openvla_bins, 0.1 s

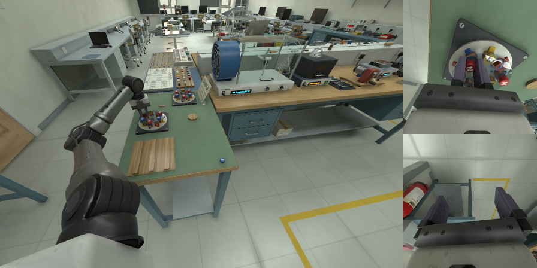R 373 539 -156, 0 71 70, -36 -65 67, 94. L -331 -120 778, 1 71 70, 91 -29 28, 20. Base. Head 69 45. Camera 511, 0 -71 -70

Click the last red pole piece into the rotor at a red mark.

128 128 128 128 128 128 255 128 125 125 129 127 128 95 128 128 128 128 128
